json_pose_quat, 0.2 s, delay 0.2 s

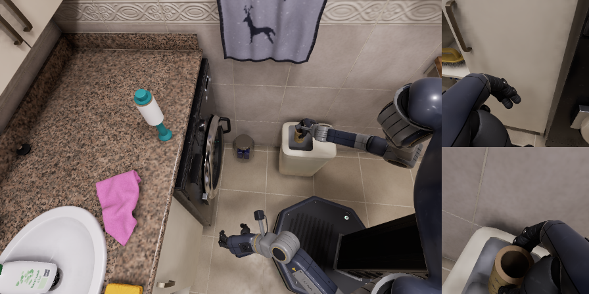R 280 -489 446, 24 4 -97, 18 -98 0, 45, tips 15 17 124, 24 77 125, 6 77 125, -10 43 56, -22 42 51. L 420 139 675, 38 -37 -85, -70 -71 0, 60, tips 15 -9 124, 24 -84 126, 7 -85 126, -10 -41 66, -22 -39 59. Base. Camera 343 237 1595, 24 -39 -89, -92 -37 -9
{"right": {"position": [0.280, -0.489, 0.446], "rotation": [0.011, -0.988, -0.091, -0.121], "gripper": 0.045, "thumb": [0.015, 0.017, 0.124], "index": [0.024, 0.077, 0.125], "middle": [0.006, 0.077, 0.125], "ring": [-0.010, 0.043, 0.056], "little": [-0.022, 0.042, 0.051]}, "left": {"position": [0.420, 0.139, 0.675], "rotation": [0.105, 0.889, -0.367, 0.255], "gripper": 0.060, "thumb": [0.015, -0.009, 0.124], "index": [0.024, -0.084, 0.126], "middle": [0.007, -0.085, 0.126], "ring": [-0.010, -0.041, 0.066], "little": [-0.022, -0.039, 0.059]}, "base": [0.000, 0.000, 0.000]}

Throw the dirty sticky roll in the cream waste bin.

{"right": {"gripper": 0.050, "thumb": [0.015, 0.014, 0.124], "index": [0.024, 0.080, 0.125], "middle": [0.006, 0.080, 0.126], "ring": [-0.010, 0.043, 0.055], "little": [-0.021, 0.041, 0.052]}, "left": {"position": [0.420, 0.140, 0.675], "little": [-0.021, -0.039, 0.059]}}
